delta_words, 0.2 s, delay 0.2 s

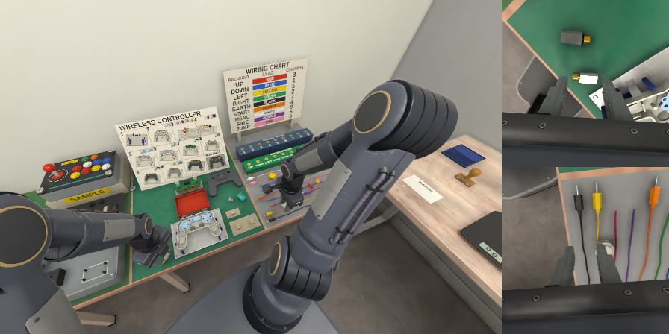R 133 645 374, 0 100 0, -37 0 93, 28. L -300 688 203, 0 100 0, 33 0 94, 45. Base. Camera 1528, 0 75 66, 100 0 0

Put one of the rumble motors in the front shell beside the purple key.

R right 0 L left 2 down 12 tipaway 0
